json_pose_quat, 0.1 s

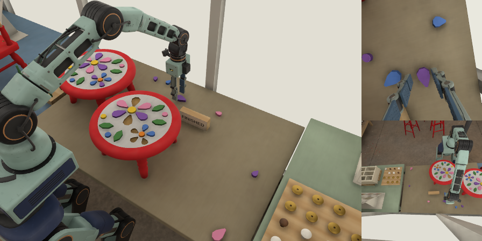R 661 -99 42, 0 0 -100, 100 -1 0, 47. Base. Camera -166 -657 917, 57 38 -73, 54 -84 -1
{"arm": {"position": [0.661, -0.099, 0.042], "rotation": [0.001, -0.712, -0.702, 0.002], "gripper": 0.047}, "base": [0.000, 0.000, 0.000]}

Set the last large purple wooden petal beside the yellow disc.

{"arm": {"position": [0.665, -0.098, 0.031]}}
